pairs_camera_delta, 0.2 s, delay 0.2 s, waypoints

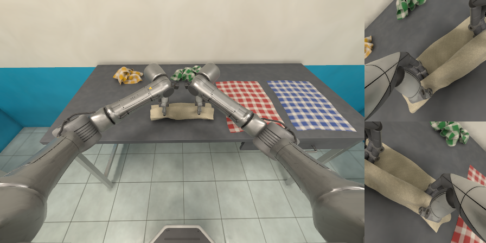R 89 -55 781, 0 89 45, -1 -45 89, 14, tips 17 38 133, 24 68 135, 6 69 134, -12 68 131. L -92 -52 781, 1 89 45, 1 45 -89, 28, tips 15 -31 133, 25 -74 135, 7 -76 135, -11 -76 131. Base. Head 0 48. Camera 1386, 0 -67 -75

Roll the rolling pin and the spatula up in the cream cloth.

R: position x=+0 y=-8 z=+6 rotation rx=-11.7 ry=+0.2 rz=-0.3 grip=+2 thumb thumb_x=-1 thumb_y=-3 thumb_z=+1 index index_x=+0 index_y=-1 index_z=-1 middle middle_x=+0 middle_y=+1 middle_z=+0 ring ring_x=+0 ring_y=+1 ring_z=+0 | L: position x=+0 y=-8 z=+7 rotation rx=-11.7 ry=+0.1 rz=-0.1 grip=-17 thumb thumb_x=+0 thumb_y=-5 thumb_z=-1 index index_x=+0 index_y=+3 index_z=+0 middle middle_x=+0 middle_y=+3 middle_z=+0 ring ring_x=+0 ring_y=+1 ring_z=+0 | base forward=+0 left=+0 turn_left=+0.0 | head pan=-0.1 tilt=+0.0
